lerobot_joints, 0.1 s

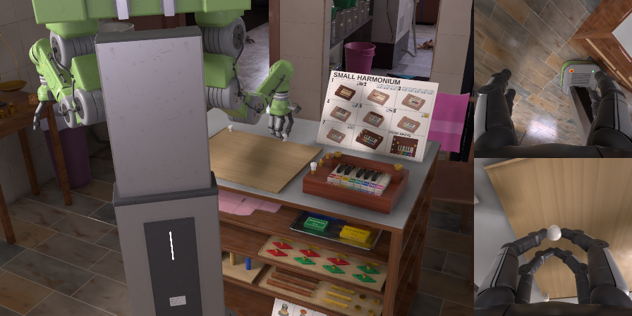R joints 36 -1 42 61 135 127 -32, 441 -459 864, 2 0 -100, -64 76 -1, 16, tips 18 -14 147, 18 18 146, -18 6 147, -18 -4 147. L joints 26 -34 90 63 74 -164 139, 398 349 1011, 0 0 -100, 0 -100 0, 126, tips 18 74 147, 18 -74 147, -18 -74 147, -18 74 147. Torso joints 769. Base. Camera -1388 -14 1715, 88 -13 -45, -16 -99 -4
{"right_j1.pos": 36.4, "right_j2.pos": -0.8, "right_j3.pos": 41.9, "right_j4.pos": 61.5, "right_j5.pos": 135.3, "right_j6.pos": 127.3, "right_j7.pos": -31.6, "right_grip.pos": 13, "right_thumb_x.pos": 18.3, "right_thumb_y.pos": -14.0, "right_thumb_z.pos": 146.6, "right_index_x.pos": 18.4, "right_index_y.pos": 18.3, "right_index_z.pos": 146.0, "right_middle_x.pos": -18.4, "right_middle_y.pos": 6.1, "right_middle_z.pos": 146.7, "right_ring_x.pos": -18.4, "right_ring_y.pos": -4.4, "right_ring_z.pos": 146.9, "left_j1.pos": 25.6, "left_j2.pos": -34.0, "left_j3.pos": 89.6, "left_j4.pos": 62.6, "left_j5.pos": 74.5, "left_j6.pos": -164.2, "left_j7.pos": 138.9, "left_grip.pos": 100, "left_thumb_x.pos": 18.4, "left_thumb_y.pos": 74.0, "left_thumb_z.pos": 146.6, "left_index_x.pos": 18.4, "left_index_y.pos": -74.1, "left_index_z.pos": 146.5, "left_middle_x.pos": -18.4, "left_middle_y.pos": -74.1, "left_middle_z.pos": 146.5, "left_ring_x.pos": -18.4, "left_ring_y.pos": 74.1, "left_ring_z.pos": 146.5, "t1.pos": 769.5, "forward.pos": 0.0, "left.pos": 0.0, "turn_left.pos": 0.0}

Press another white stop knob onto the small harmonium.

{"right_j1.pos": 43.1, "right_j2.pos": -8.7, "right_j3.pos": 48.3, "right_j4.pos": 65.9, "right_j5.pos": 130.6, "right_j6.pos": 133.6, "right_j7.pos": -37.6, "right_grip.pos": 1, "right_thumb_x.pos": 18.3, "right_thumb_y.pos": -2.1, "right_thumb_z.pos": 142.1, "right_index_x.pos": 18.4, "right_index_y.pos": 2.4, "right_index_z.pos": 139.6, "right_middle_x.pos": -18.4, "right_middle_y.pos": -10.8, "right_middle_z.pos": 137.7, "right_ring_x.pos": -18.4, "right_ring_y.pos": 13.3, "right_ring_z.pos": 137.8, "left_j1.pos": 25.6, "left_j2.pos": -34.0, "left_j3.pos": 89.5, "left_j4.pos": 62.7, "left_j5.pos": 74.5, "left_j6.pos": -164.2, "left_j7.pos": 138.9, "left_grip.pos": 100, "left_thumb_x.pos": 18.4, "left_thumb_y.pos": 74.0, "left_thumb_z.pos": 146.6, "left_index_x.pos": 18.4, "left_index_y.pos": -74.1, "left_index_z.pos": 146.5, "left_middle_x.pos": -18.4, "left_middle_y.pos": -74.1, "left_middle_z.pos": 146.5, "left_ring_x.pos": -18.4, "left_ring_y.pos": 74.1, "left_ring_z.pos": 146.5, "t1.pos": 769.5, "forward.pos": 0.1, "left.pos": -0.2, "turn_left.pos": 0.0}
